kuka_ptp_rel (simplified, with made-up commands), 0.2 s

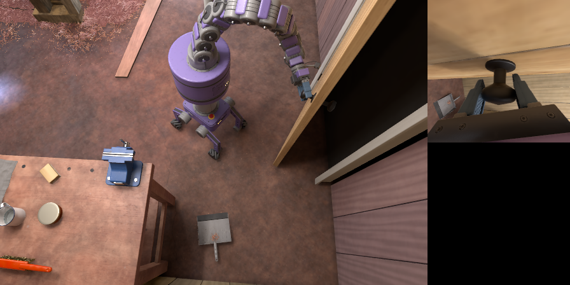R joints -48 12 18 30 60 -30 62, 595 112 1016, 77 -57 -28, 22 -17 96, 53. Torso joints 62. Base. Camera 709 -631 2152, -25 23 -94, 76 65 -4

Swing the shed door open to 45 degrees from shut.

PTP_REL {A1 -3.70, A2 -1.03, A3 2.39, A4 1.31, A5 3.55, A6 -2.84, A7 3.48}
GRIP(37.7)
